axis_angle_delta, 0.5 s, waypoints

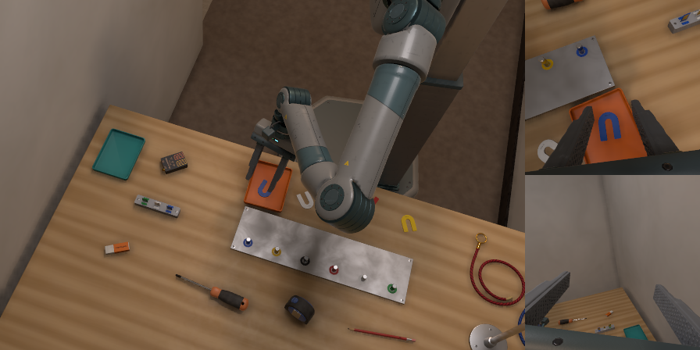R 552 -5 546, 37 93 -7, 88 -37 -31, 128. L 353 447 70, 20 44 -87, 91 -41 0, 58. Camera 392 1166 1517, -3 -45 -89, -99 -11 8

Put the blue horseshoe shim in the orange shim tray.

right position: 0.0 -0.1 0.0
left position: 2.9 0.2 5.5; rotation: 0.98 -0.15 0.15 0.2
